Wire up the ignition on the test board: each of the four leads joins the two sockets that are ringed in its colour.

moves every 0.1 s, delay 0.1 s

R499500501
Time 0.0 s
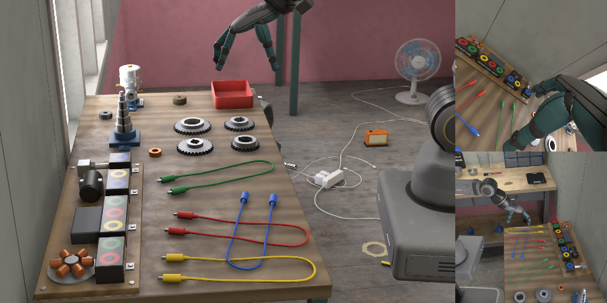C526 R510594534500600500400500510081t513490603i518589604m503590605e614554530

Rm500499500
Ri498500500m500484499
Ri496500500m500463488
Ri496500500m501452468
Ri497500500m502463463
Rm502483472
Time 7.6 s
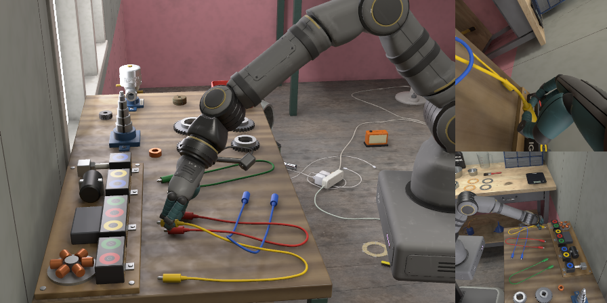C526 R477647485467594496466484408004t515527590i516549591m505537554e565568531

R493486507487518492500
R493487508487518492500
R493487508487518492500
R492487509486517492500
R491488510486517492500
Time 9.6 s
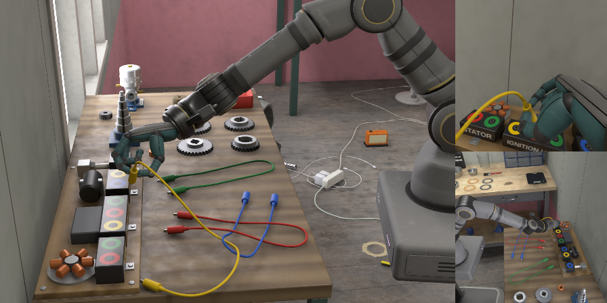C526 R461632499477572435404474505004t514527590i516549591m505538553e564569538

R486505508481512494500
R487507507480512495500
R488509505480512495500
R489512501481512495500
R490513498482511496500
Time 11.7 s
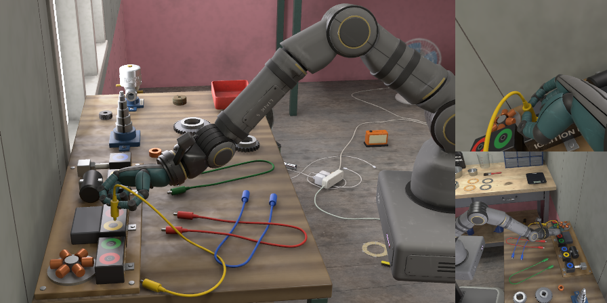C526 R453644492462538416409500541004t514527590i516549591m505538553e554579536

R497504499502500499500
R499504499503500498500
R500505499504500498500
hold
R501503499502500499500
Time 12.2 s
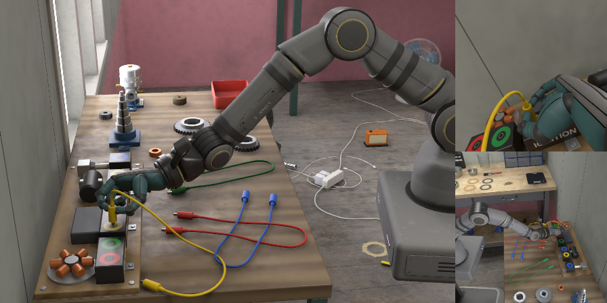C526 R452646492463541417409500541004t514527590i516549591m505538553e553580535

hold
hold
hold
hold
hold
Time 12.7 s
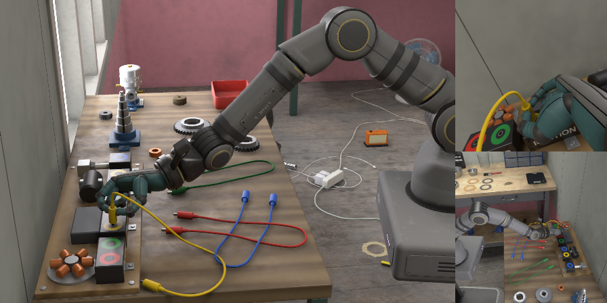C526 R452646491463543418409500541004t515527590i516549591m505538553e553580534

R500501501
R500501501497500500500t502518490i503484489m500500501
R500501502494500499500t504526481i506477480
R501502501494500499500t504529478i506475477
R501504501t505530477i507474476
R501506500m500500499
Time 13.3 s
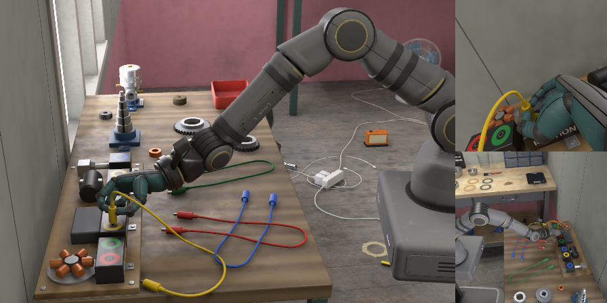C526 R452646492463539416409502541004t515527591i516549591m505538554e553581535

R501508499t504529476i507473476
R501510498t503529475
R502511498
R502511498
hold
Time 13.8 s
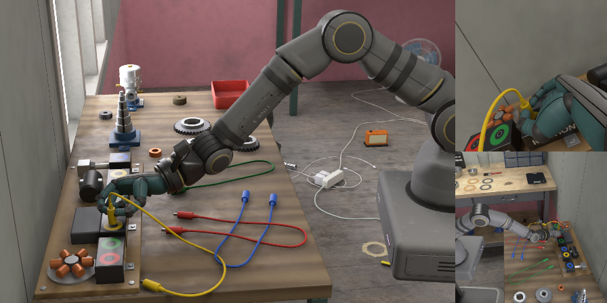C526 R452647492463538415409502541003t518528592i515549591m505538553e552582535

R502509497
hold
Rt500527477i507472474
hold
hold
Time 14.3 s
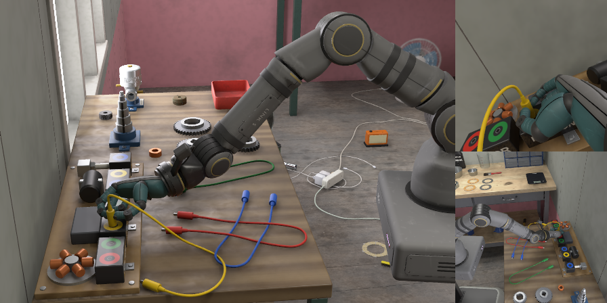C526 R452649492463538415409502541002t519530591i515550592m505538553e552582535

R502501499
R502499499
R501498500
hold
R501497500
hold
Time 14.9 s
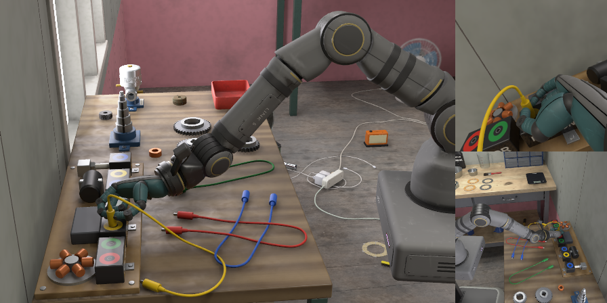C526 R452649492463539415409503541002t519530591i515551592m505538553e552582535

Ri508471473
hold
hold
R501499501
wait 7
Rt500521486i506477482
Rt500507496i502492496
Rt500499500i500501500
Rt500499500i500502500
R500499500t500498500i499503500
Rt500497500i499503500
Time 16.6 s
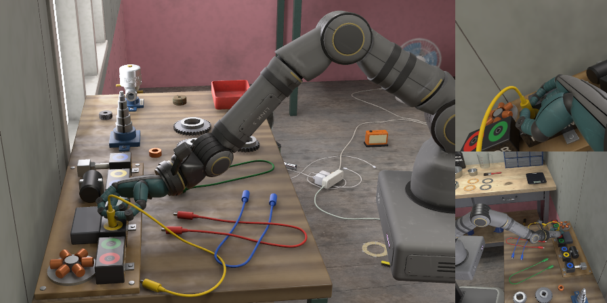C526 R452649492463539415409503541003t518529591i515551593m505538553e552582535

Rt499494499i499505499m500499502
Rt498495499i500502499m500500505
Rt497498499i500500499m500500505
Rt497500500m500500505
R501499502t498499501i500501500m500500505
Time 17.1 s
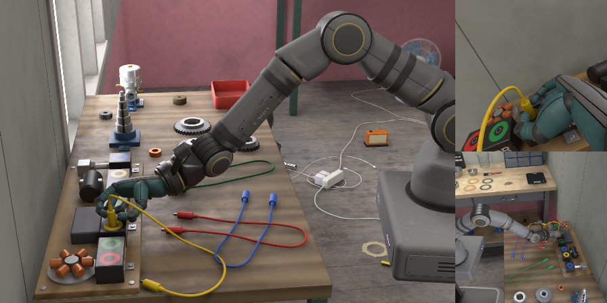C526 R452649492463539415409503541010t516523590i514555592m505537557e552582535

R505495508m500499504
R509492514t499498500i500502500
R512490518502499501500
R512491517504496503500t499497500i499503500m500500501
R510492514508492505500
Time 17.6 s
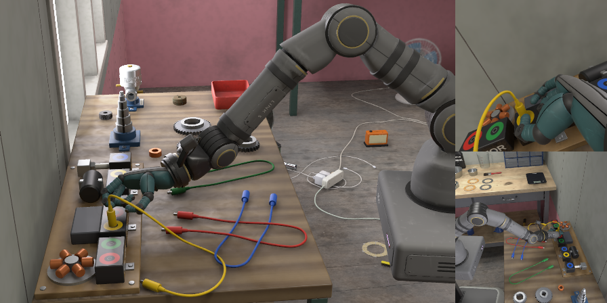C526 R455646496464539416409502540012t514522590i514557592m505536562e554579537

R508494511512489506500i500502500
R507495509514487507500t500499500
R507495507515486508500
R507495507516485509500
R507496506516485509500
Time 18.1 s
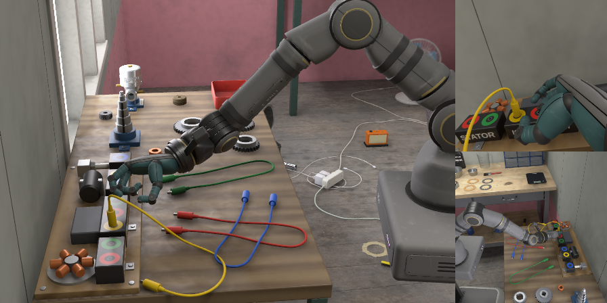C526 R459644500473552419404486523016t514520591i514559592m505536562e557576540

R507496506516485509500
R508496505516485509500
R508496505516485509500
R508495504515485508500
R508496504515486508500
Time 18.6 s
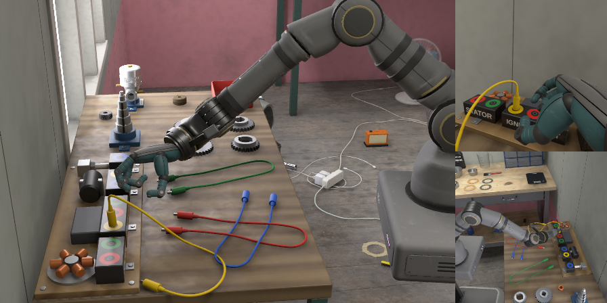C526 R462643503483568429405470495016t514520591i514559592m505536562e558575540

R509496504516486508500
R510497503516485509500
R510496503516485509500
R509497502515485508500
R509497501516486508500
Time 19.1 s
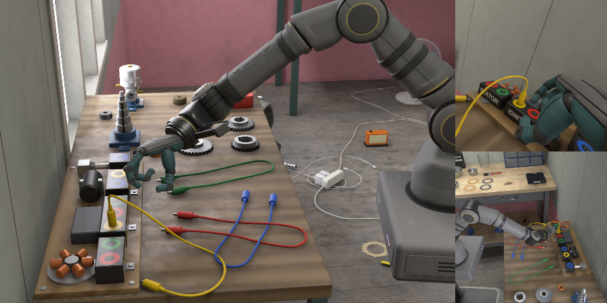C526 R466642505487580442412463469016t514520591i514559592m505536562e560573540

R510498500516485509500
R510498500516485509500
R510498500515485508500
R510498499515486508500
R510499498516486508500
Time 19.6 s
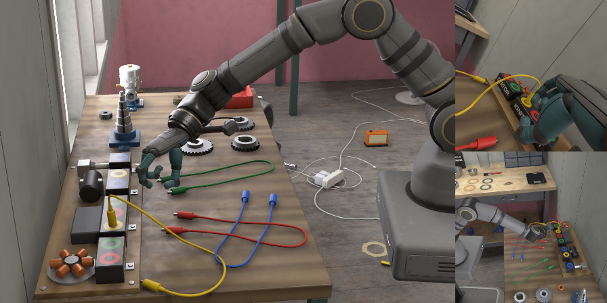C526 R471641505486591462429464439016t514520591i514559592m505536562e562571538

R510500497516486509500
R509500497516485509500
R510501497516485509500
R509502497516485508500
R509503497516486508500
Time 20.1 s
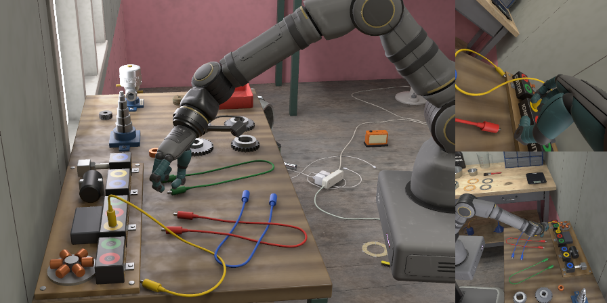C526 R475642504481596479447472420016t514520591i514559592m505536562e564568535

R509504496516486508500
R508505496515485509500
R507505496515485509500
R506507497515486508500
R504509498514488507500
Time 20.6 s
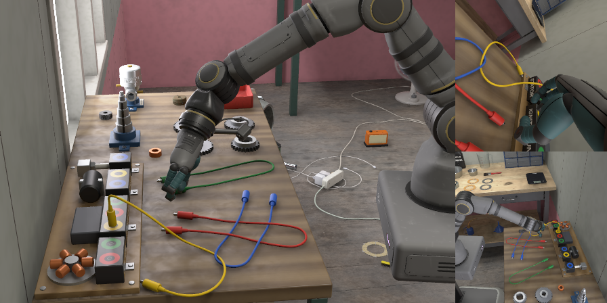C526 R478644503469595498472489404016t514520591i514559592m505536562e567566533

R503510498511491505500
R501507499506494503500
hold
hold
hold
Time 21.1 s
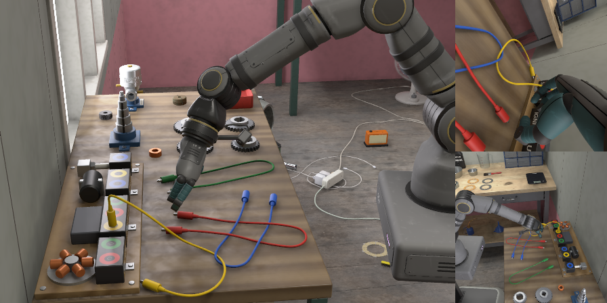C526 R479647503463593506483500401016t514520591i514559592m505536562e567566531

R500507501500499502500
R499515502500499503500
R498524503501498505500
R498529504501497506500
R498529503501496506500
R499526503501497505500t500503500i500497500
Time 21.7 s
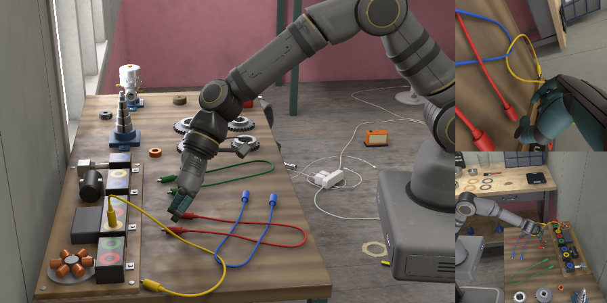C526 R478654503458591506486500401016t514520591i514559592m505536562e564568533

R499520502t500505500i500495500
R500513500i500495500
R500507501i501495500
Ri501495500
Rt501502500i501495500
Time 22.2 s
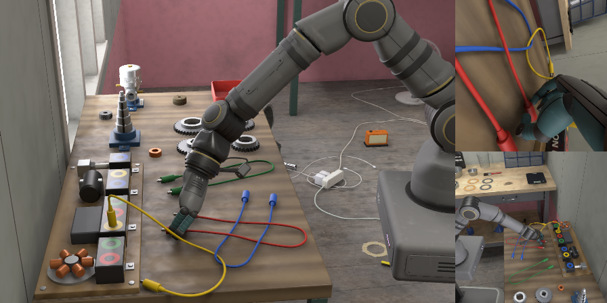C526 R478663504454589506489500401009t514524591i515554592m505536562e561571535

Ri500495500
Rt500503500i500495500
Rt500499499i500499499
Rt500503498i501496497m500500499
Rt501507496i502493495m500500497
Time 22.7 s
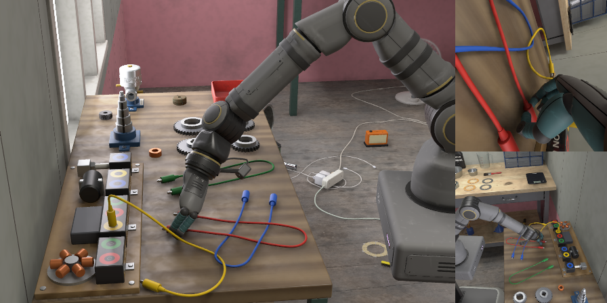C526 R478663504454589506489500401005t515525591i515549592m505536562e561571536

Rt501510496i502491495
Ri501492496m500500497
R500498500t501509496i501491495m500500497
R500491500i501490495
R500482500499501500500t501509496m500500497
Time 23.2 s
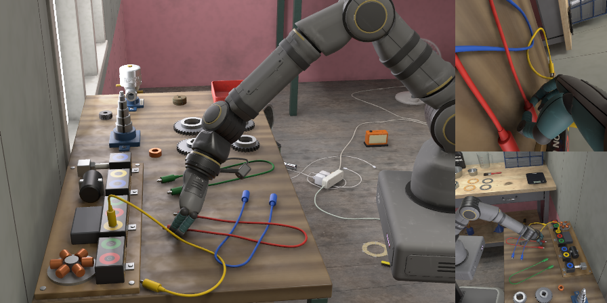C526 R478663504454589506489500401003t515527590i515548591m505537559e561571536

R499475499498504499500
R499472499496508498500
R498472498494513496500m500500498
R499475498493517495500
R499479497491519494500
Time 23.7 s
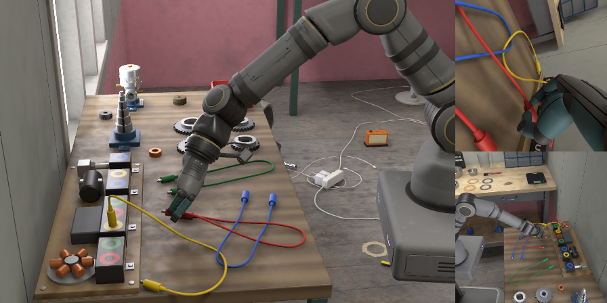C526 R477653503457590506480497402003t515527590i515548592m506537555e565567534

R498481497490520494500m500501498
R498481496490520494500
R497482496490520494500
R497482495489519495500
R497483494489519495500
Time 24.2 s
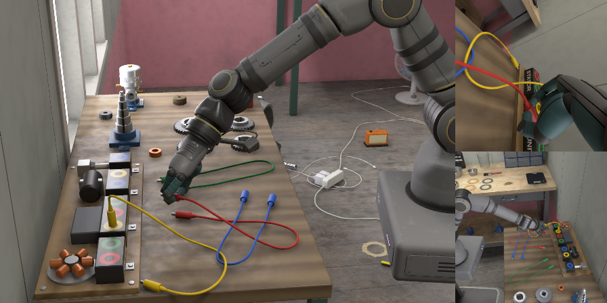C526 R477644501467594504451487414004t515527590i515548592m506538553e570564531

R497483494488519496500
R497483492488519496500
R496484492487519496500
R496485490487519496500
R495486490487519496500
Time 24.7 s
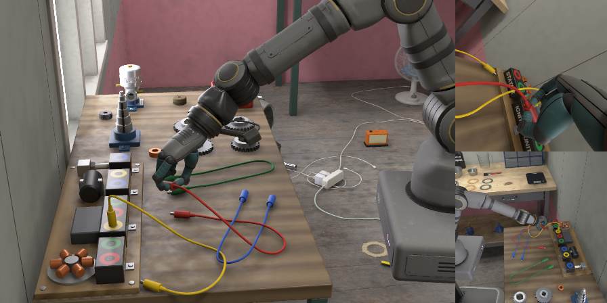C526 R476637498474596496428477435004t515527590i515548592m506538553e574561529

R495487489487518497500
R495488488486518497500
R495489487486518498500
R494490486485518498500
R494491485485518498500
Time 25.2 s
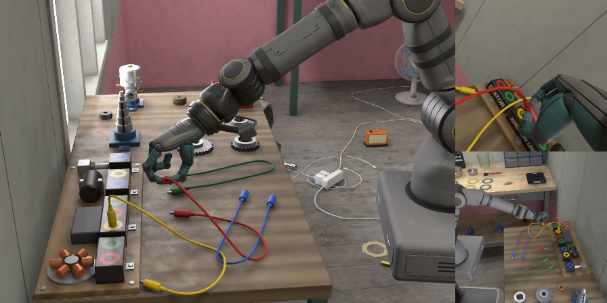C526 R474632492476595483412471463004t515527590i515548592m506538553e576560527

R494493485485517498500
R494495485485517498500e496502502
R494497486486516499500e491504514
R494497487486514499500e489505518
R494496486485514500500
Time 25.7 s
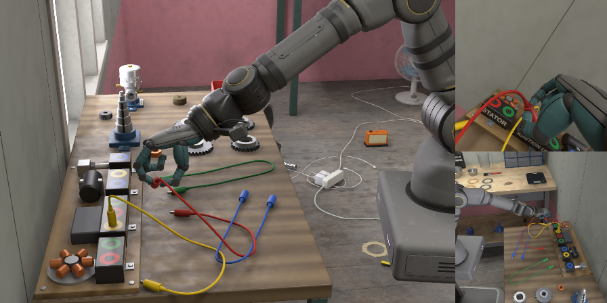C526 R471629485472591469405469495004t515527590i515548592m506538553e575561527

R493496485484514501500
R493498484484515501500
R493500483483515501500
R494502483482515501500
R494504484482515501500
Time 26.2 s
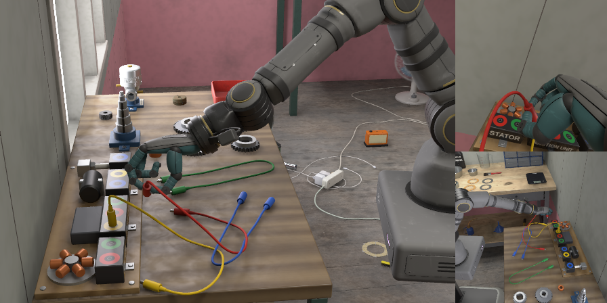C526 R468628477463582455407471523003t515527590i515548592m506538553e570564532

R493505484482515501500
R493506484482515501500
R494507484482514502500
R494509485482514503500
R494510486481514503500
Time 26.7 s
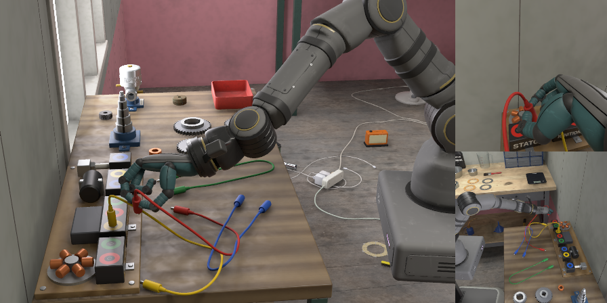C526 R465630470450567445416479551003t515527590i515548592m506538553e563570530

R494511487481513503500
R494512488481513504500
R494514489481512504500
R492516493484511504500
R489519499487508503500
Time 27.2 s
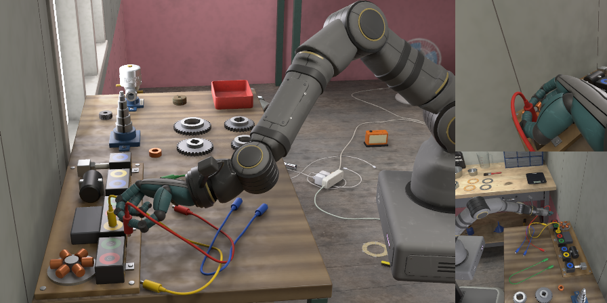C526 R462635463436547440429493570003t515527590i515548592m506538553e555578527

R487517506492505502500
R487512513
R491506514
R495502510
hold
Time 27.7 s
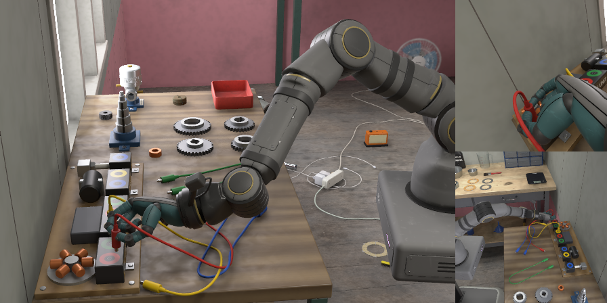C526 R456641465430538440435500576003t515527590i515548592m506538553e550585526

hold
R500500501
hold
R499501502
R497504503
R495506504
R495507504
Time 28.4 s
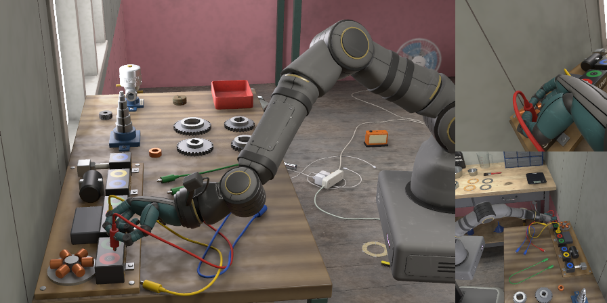C526 R456642467430538440435500576003t515527590i515548592m506538553e550585526

R496506503
R496505502
R497504501
R497503501501500500500
R498503500502500501500
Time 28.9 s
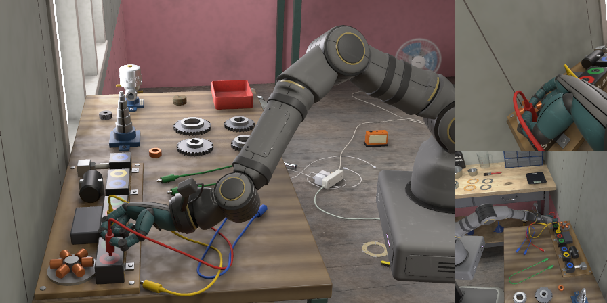C526 R454644468430538440435500576003t515527590i515548592m506538553e549588526

R500505499504500501500
R501505499504500501500
R501503500
hold
hold
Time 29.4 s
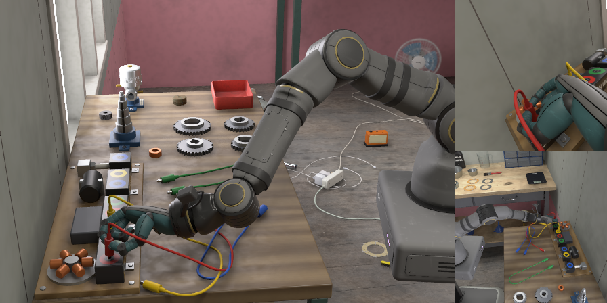C526 R453646467429540442435496576003t515527590i515548592m506538553e548589525

R500501500500500500500
R500503500t502518491i504483489m500500501
R500505499501500500500t503526482i506476479
R501507499t504529479i507474476
R501508498501500499500t504529478i507474475
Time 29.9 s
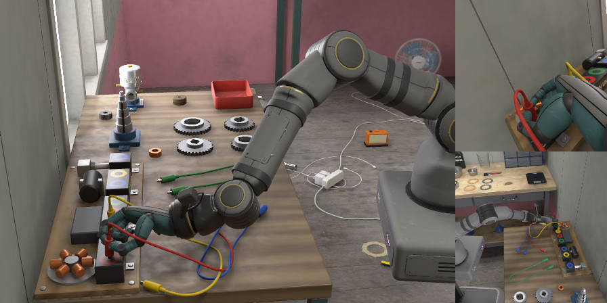C526 R453646467429540442435495576003t515527590i515548592m506538553e548589524

R501509499t504528479m500500499
R501510499
R500510500t503525481
Rt503524482i506477479
Rt503525481i506477478
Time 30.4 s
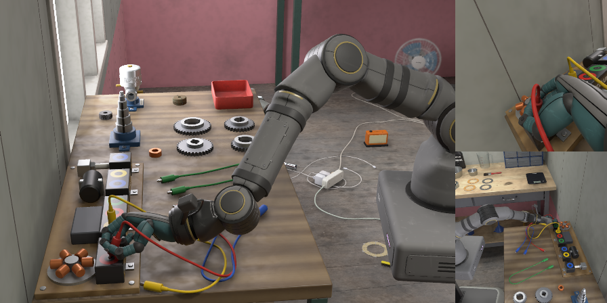C526 R453648466429541442435494576000t517534588i517542589m505538551e547591523

R500505502t503525480i506477477
Rt503527477
Rt501519487i504484486m500500502
Rt504528475i507476472
Rt500514491i503488490
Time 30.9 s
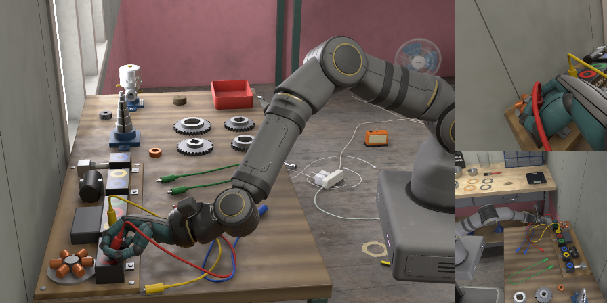C526 R453650466429541442435495576000t517535590i516541592m505538552e547591523

Rt500513492i503489491m500499503
hold
Rt501518487i504485486m500499503
Rt502521484i505482483
Rt502522483i505481482
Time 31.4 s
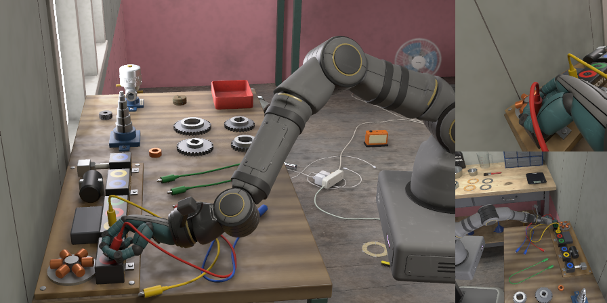C526 R453650466429541442435495576000t517535590i516541592m505537554e547591523

Rt502521484i505482483
Rt501520485i504483484m500500501
Rt501518487i504484486
Rt501519486i504484485
hold
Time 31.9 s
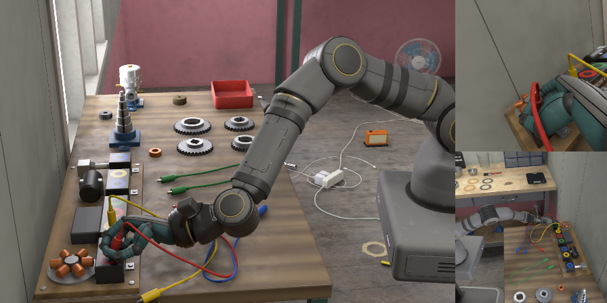C526 R453650466429541442435495576000t517535590i516541592m505538554e547591523

hold
hold
hold
Ri504483484
hold
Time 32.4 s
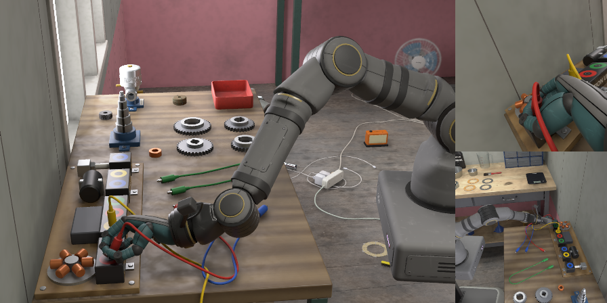C526 R453650466429541442435495576000t517535590i516541592m505538554e547591523

hold
hold
hold
hold
hold
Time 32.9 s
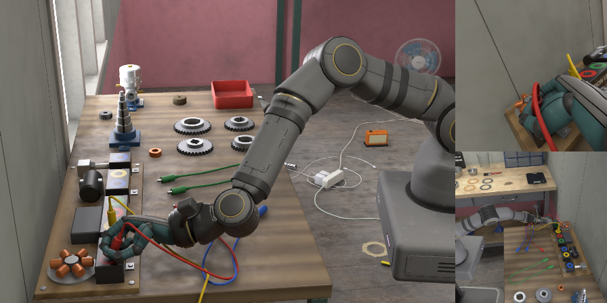C526 R453650466429541442435495576000t517535590i516541592m505538554e547591523

hold
hold
hold
hold
hold
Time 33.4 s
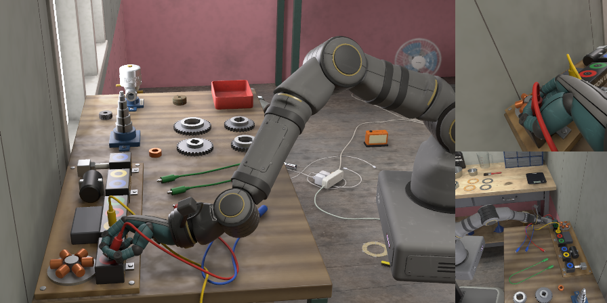C526 R453650466429541442435495576000t517535590i516541592m505538554e547591523

hold
hold
hold
hold
hold
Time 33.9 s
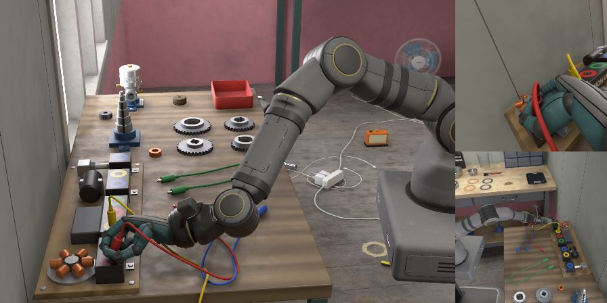C526 R453650466429541442435495576000t517535590i516541592m505538554e547591523

hold
hold
hold
hold
hold
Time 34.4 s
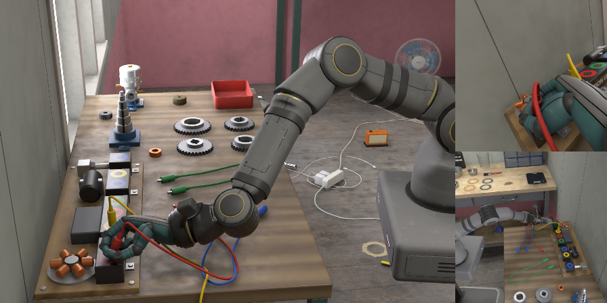C526 R453650466429541442435495576000t517535590i516541592m505538554e547591523

hold
hold
hold
hold
hold
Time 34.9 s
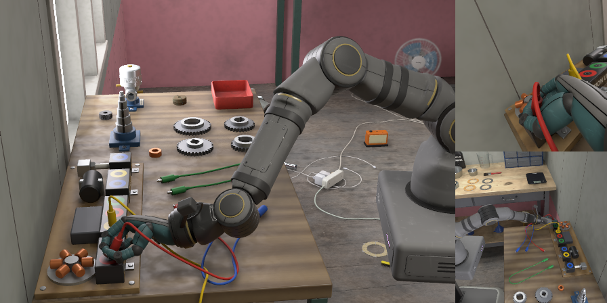C526 R453650466429541442435495576000t517535590i516541592m505538554e547591523

hold
hold
hold
hold
hold
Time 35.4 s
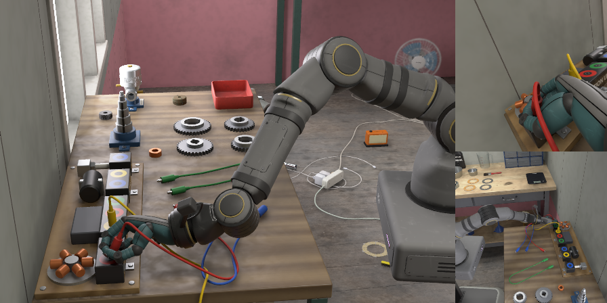C526 R453650466429541442435495576000t517535590i516541592m505538554e547591523

hold
hold
hold
hold
hold
hold
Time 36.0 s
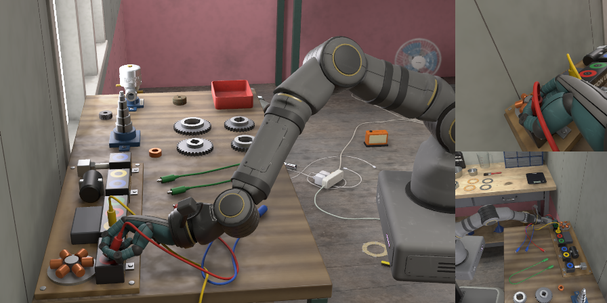C526 R453650466429541442435495576000t517535590i516541592m505538554e547591523

hold
hold
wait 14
R500499501
hold
hold
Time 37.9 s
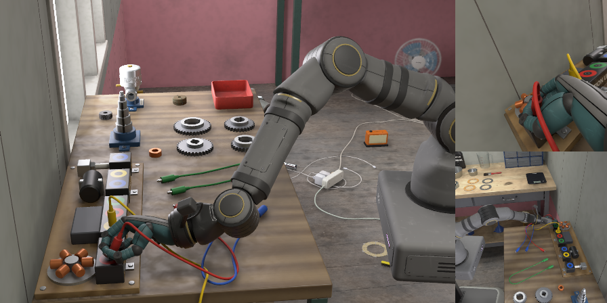C526 R453650466429541442435495576000t517535590i516541592m505538554e547591523

hold
hold
R500499501
Ri504484485
Rt501518486
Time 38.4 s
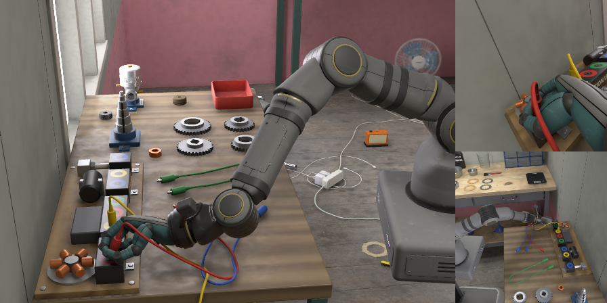C526 R453650465429541442435495576000t517535590i516541592m505538554e547592523

Rt501518485i504485484
Rt501516487i504487486m500500502
Rt499506493i501496493m500499504
Rt498492499i499511499m500499506
Rt497484501i498518501m500499505
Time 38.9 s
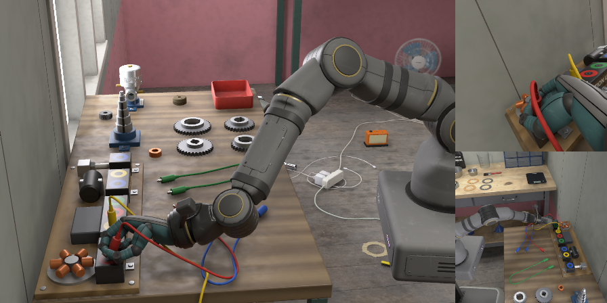C526 R453650465429541442435495576000t518535590i517542591m505538554e547592523

Rt497483502i496517502
Rt498488501m500500506
Rt499497500i499502500m500500504
hold
Rt500503500i500498500
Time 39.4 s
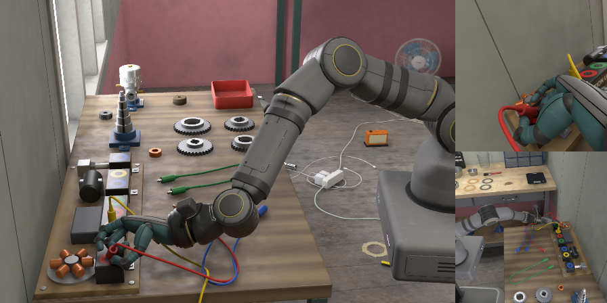C526 R453650466429541442435495576018t514518591i515560592m505536562e547591523

hold
Rt500502500
Ri500499500
hold
Rt500501500
